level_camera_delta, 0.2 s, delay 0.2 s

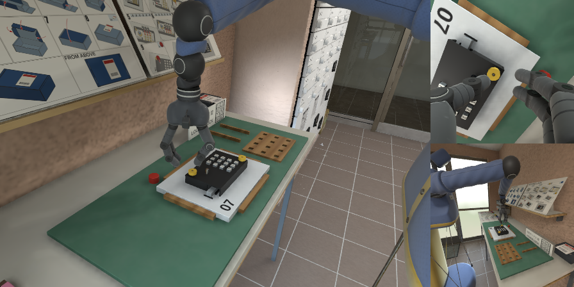R -56 413 691, -1 100 -1, -100 -1 5, 37, tips 0 -31 177, 15 29 178, -15 29 179. Base. Camera 522, 3 46 89, 100 -6 0

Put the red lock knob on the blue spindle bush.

R457495509501436504501t500499500i500501500m500500500
